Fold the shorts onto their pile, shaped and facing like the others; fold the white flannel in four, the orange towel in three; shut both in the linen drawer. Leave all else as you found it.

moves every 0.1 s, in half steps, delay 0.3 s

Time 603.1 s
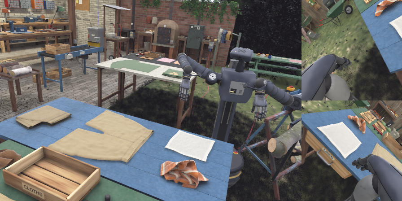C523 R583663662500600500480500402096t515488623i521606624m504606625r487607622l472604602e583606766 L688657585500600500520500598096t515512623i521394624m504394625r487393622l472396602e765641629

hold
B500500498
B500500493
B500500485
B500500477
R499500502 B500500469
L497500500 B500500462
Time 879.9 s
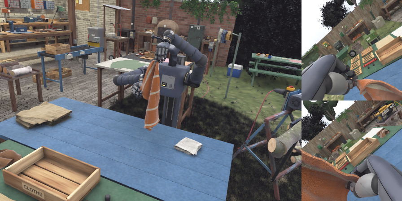C523 R496637592543526414411500455000t516539625i521551626m504547626r487547622l472549609e444652698 L516580592488593464529538588000t515455624i522444627m504458623r488453622l473451609e598585647

R489468526509496518500 L516498511508506510500
R484462533510494521500 L520498514509506511500
R485458536511494522500 L519498515510506514500e540504489
R486458537513494524500 L520500516510506514500
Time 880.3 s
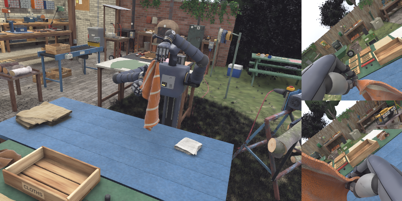C523 R495635595543530415411497454000t516539625i521551626m504547626r487547622l472549609e442647700 L517581592485593466529537588000t514455624i522444627m504458623r488453622l473451609e601586646

R489460536513494524500 L522500518510506514500
R489462536513494524500 L522500518510506514500
R489462536513494524500 L520500516510506514500
R492462536513494524500 L519500518510506514500
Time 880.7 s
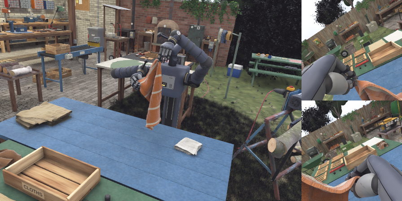C523 R491626603540545420415486449000t516540624i521551626m504547626r487547622l472549609e438637705 L521580596474593474530533589000t514455624i522444627m504458623r488453622l473451609e608588644

R492462536513494524500 L519500518510506514500
R495462535513494524500 L519500518510508514500
R496464537513494524500 L519500518510508514500
R498466535511494522500 L520500521511506512500
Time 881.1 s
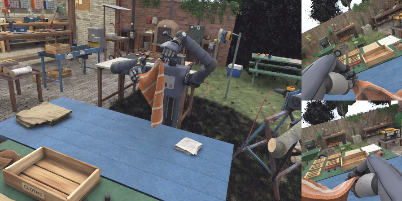C523 R489619611534559427421476444000t516540624i521551626m504547626r487547622l472549609e436629709 L525580600463591482530530590000t514455624i522444627m504458623r488453622l473451609e616591642

R498466535511494522500e503458517 L518502523512506514500
R498464535513494524500 L517504521510506514500
R498462535513494524500 L518506520510506514500
R500462534513494524500 L518508520510508514500
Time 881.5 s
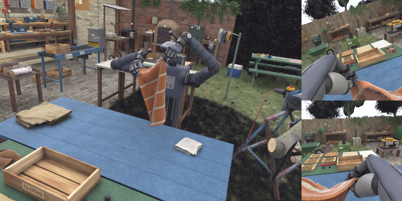C523 R487612618527569433427469439000t515540624i521551626m504547626r487547622l472549609e436621712 L528580604454588489532528591000t514455624i522444627m504458623r488453622l473451609e623595640

R500462534513494524500 L517512521510508514500
R502462536513494524500 L517512521510506514500
R502462536513494524500 L517514521510506514500e538524502
R504466537513494524500 L517516524510506514500
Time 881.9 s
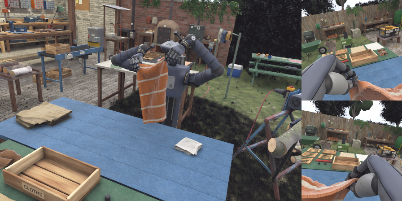C523 R486605626517579441436463433000t515540624i521551626m504547626r487547622l472549609e437612716 L532581609445583498533524591000t514455624i522444627m504458623r488453622l473451609e630600639

R506468536513494524500 L519518525510506514500
R508472537513494524500 L519520525511506515500
R509476536511494522500 L518520527512508514500
R513482538511494522500 L517520529511508512500
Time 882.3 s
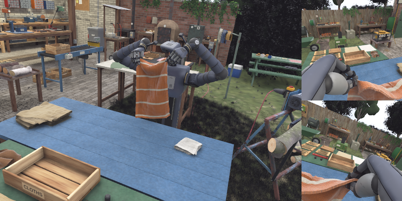C523 R486596635503587450448459425000t515541624i522551626m504547626r487547622l472549609e439605718 L535585615435576508536521591000t514455624i522444627m504458623r488454622l473451609e638605639

R514488539511494522500e514470515 L516520533508506513500
R518496544510496517500 L519520540506504509500
R521504546506498509500 L521520544504504505500
R521514546e498486523 L520520545
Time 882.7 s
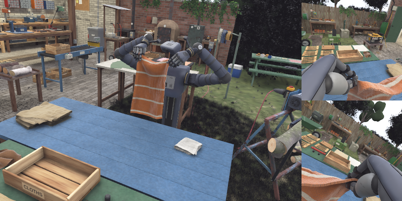C523 R488591643490590458458457420000t515541624i522551626m504547626r487547622l472549609e442599719 L539589621428568517538518591000t514455624i522444627m504458623r488453622l473451609e646612640

R516520543e496484534 L519518543502500501500
R514518536500500500500e497488529 L515514537
R512514528e498490523 L512512528
R507510515e500492514 L507506515
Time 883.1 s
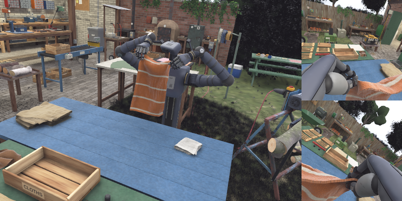C523 R492592653483591461464458417000t515541624i522551626m504547626r487547622l472549609e443595724 L543593630425563521539517590000t514455624i522444627m504458623r488454622l473451609e653617643

R502504504 L502502504
hold
hold
hold
